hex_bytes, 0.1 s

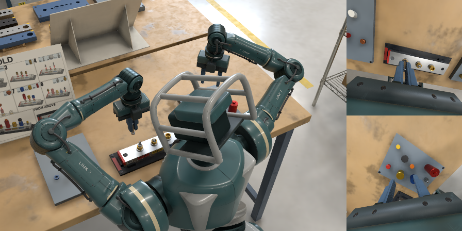R 174 992 1153, 0 100 0, 96 0 -28, 48. L -105 1004 920, -1 100 0, 88 0 48, 7. Base. Camera 1138, 2 72 70, 100 -3 0

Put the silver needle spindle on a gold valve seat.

8008008008008008009077C0921803800800800FF9800800800
